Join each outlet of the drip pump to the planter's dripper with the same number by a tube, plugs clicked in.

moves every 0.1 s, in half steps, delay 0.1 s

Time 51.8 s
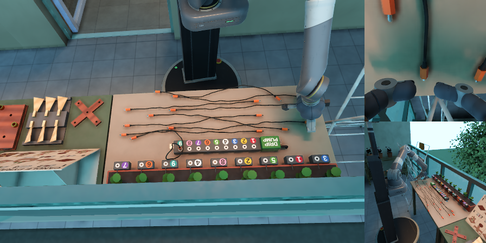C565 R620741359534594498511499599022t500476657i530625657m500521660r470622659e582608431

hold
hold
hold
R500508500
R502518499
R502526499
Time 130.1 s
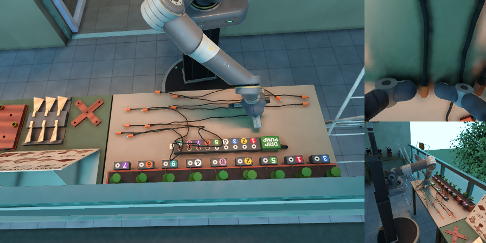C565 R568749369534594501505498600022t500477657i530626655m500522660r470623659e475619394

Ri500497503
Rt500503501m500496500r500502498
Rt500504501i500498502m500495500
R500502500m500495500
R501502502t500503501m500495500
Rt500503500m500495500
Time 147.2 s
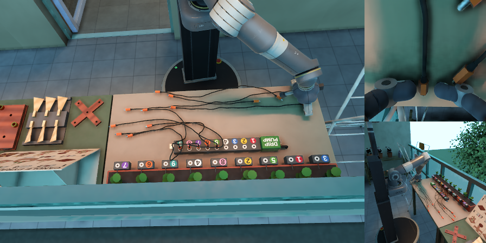C565 R624749382535594501501499600022t500476657i530625657m500522660r470622659e524621387

R492506500
hold
Rt500499501
hold
Rt500501501m500498500r500502498
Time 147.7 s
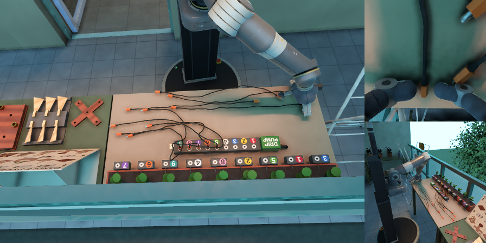C565 R623749382535594501501498600021t500477657i530625657m500521660r470622659e524621387

R496504501t500504501m500495500
R498502501
Rt500504500m500495500r500503497
Rt500503500m500495500
Rt500503500m500495500
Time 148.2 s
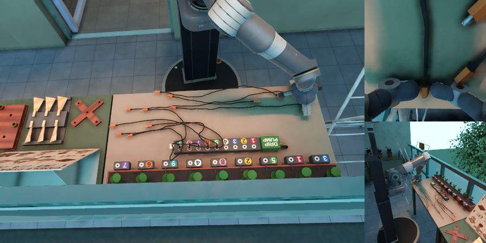C565 R622749382535594501501498600012t500481658i530625657m500516660r470621660e523620387

Rt500503500m500495500
Rt500503500m500495500
Rt500500499m500497498
R499498502t500501499i500497503m500496497r500502498
R499492502t500503499i500495504m500494497r500501499
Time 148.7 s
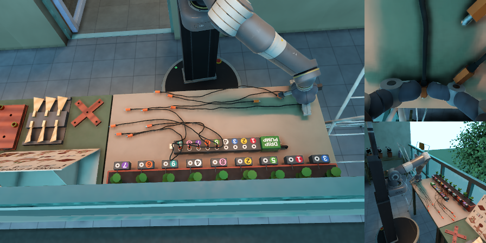C565 R622749382535594501501498600006t500482658i530625657m500512660r470620661e523620387

R500482500t500504499i500494505m500495498r500501499
R498472499t500504498i500494505m500495498r500500499
R487464497497498505500t500505498i500493505m500494497r500499501
R474456496495496512500i500492506m500493497r500499501
R458452496492492519500t500505497i500492505m500492496r500499501
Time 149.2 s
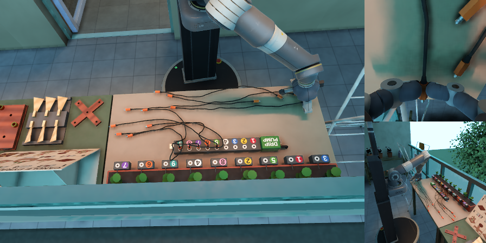C565 R620742382532595500500500600004t500483658i530615664m500511660r470616665e521616389

R443450494488488526500t500506497i500492505m500491495
R433452490485488531500m500490495r500498501
R430456491486488533500t500507496i500497502m500489494e505446534
R426458492486488535500e504452532
R423458491486488535500t500508496i500501500m500488493r500497502
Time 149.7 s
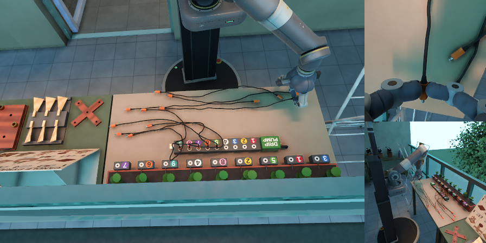C565 R605730380511599491489510599004t500484658i530607670m500511660r470614666e521600397

R425460489486488533500m500487493r500496503
R425462489486488533500t500509495i500501499m500486492r500496503
R423462483486488533500
R424464476486488535500t500510494m500485491e509472529
R425468472484488535500i500499500m500484490e509480520
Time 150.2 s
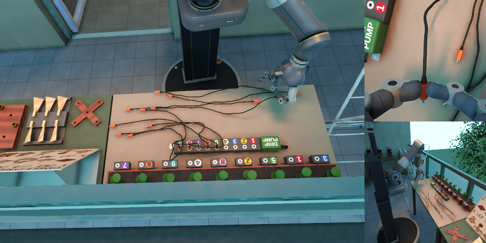C565 R580718375480595476472518594004t500484658i530607669m500511660r470610669e522587408

R427472465484488533500
R428474461486488533500t500511494i500498501m500483490r500499500
R429478456486488533500t500511493i500499501m500482489
R431478450484488533500t500512493i500498502r500498501
R433480449484488533500i500498502m500481488r500495502e512506497
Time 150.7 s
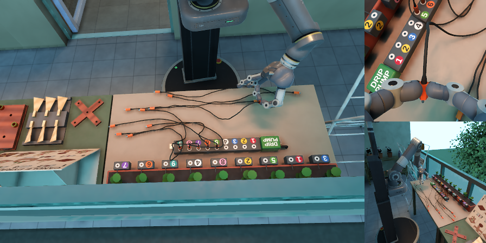C565 R560710364457581460455520587003t500484658i530606670m500511660r470608669e524583413

R433482449484488533500e508512490
R433486447484488533500t500513492i500497501m500479487r500496502
R435492447484488533500i500497501m500479486r500498502
R436502444484488533500
R442520443485486531500t500514491i500498501m500478485r500497502e519546462
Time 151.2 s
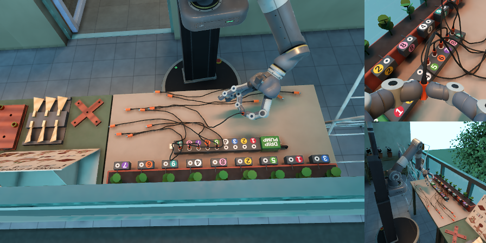C565 R541706349441558443439515578003t500484658i530602673m500511660r470603672e527586411

R451538445485486531500m500477484e524564450
R460554450483488531500t500515491i500498502m500476484r500497501e540584446
R474568457483488531500e552598447
R485572465485486531500t500516490i500497502m500475483r500497501e556604454
R490568470486488526500t500516489m500474482e553602464
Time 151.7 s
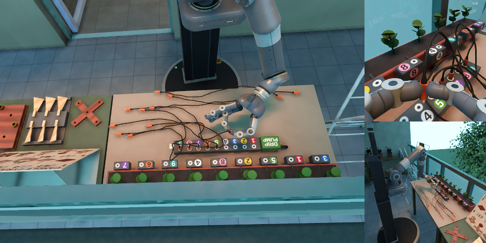C565 R529719335435531430428505569003t500484658i530600674m500511661r470599674e535604398

R494556477490492519500e537582476
R496542485495494512500t500517489i500498501m500473481r500498501
R496530491t500516489i500498501m500474481r500497502
R498520492498498501500t500513492i500496501m500479486r500495502
R499512496t500510494i500495502m500484490r500493503
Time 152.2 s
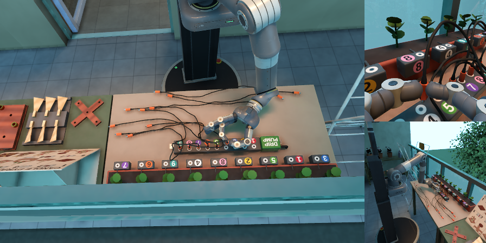C565 R528730330436517425424500565003t500484658i530597676m500510661r470596676e544623392

Rt500508495m500487492r500496502
Rr500499500
Ri500500499r500502499
hold
R500500500
R499506498497500503500
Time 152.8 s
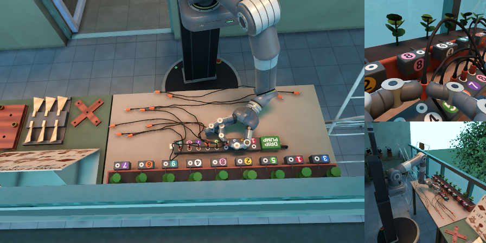C565 R528731329437517424423500564003t500484658i530592677m500511661r470592677e544625391

R499514496495500505500
R499518498494500508500i500502500r500502500
R498516499493500506500
R499514498
R499508498
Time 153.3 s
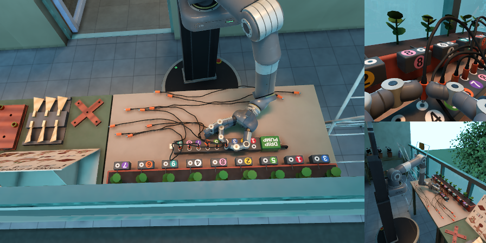C565 R528735329436511424423499564003t500484658i530595676m500511661r470595677e548632391

R498506501t500509495m500485491
R500508500
R500508500
R501510502e499514496
R503516505t500511494m500483490r500500499e499514496
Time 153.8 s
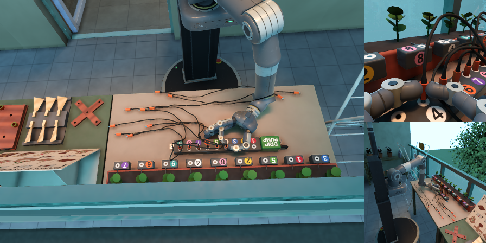C565 R528737328436511424423500564003t500484658i530595676m500511661r470595677e549634391

R506520507t500513493m500480488
R506520507t500514491m500478485
R503520505t500516490m500475482
R503522505t500518489m500472480
R503526505t500518488m500471479r500501500
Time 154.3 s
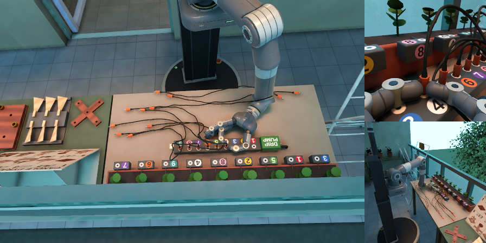C565 R528740329436510424423499564003t500485659i530595676m500511661r470594676e549637390

Rt500518488
Rt500518487m500470478
hold
hold
R501514504t500518488
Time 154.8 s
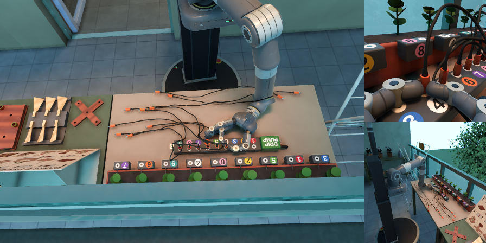C565 R528740329436511424423499564002t500485659i530595676m500511662r470595676e549637390

R501504502t500513491i500508496m500478485r500508496
R500502500t500503496i500517491m500494493r500517491
R500500500t500496499i500522487m500505498r500527483
R500494500499500498500t500494500i500519487m500507499r500524483
R498488499503500495500t500494500i500514489m500507500r500518485e481476497
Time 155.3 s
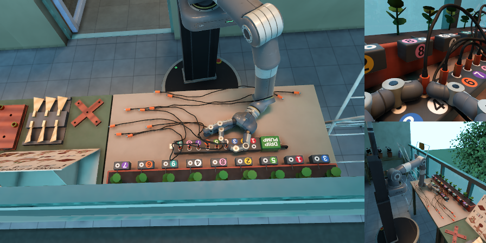C565 R528740329436511424423499564004t500484658i530610668m500512660r470610668e549636391

R495484497507500494500t500496500i500509492m500506500r500508492
R493482498507500494500t500499500m500502500r500502498
R495482497505500495500r500499501
R497484497507500494500m500499500
R497490497
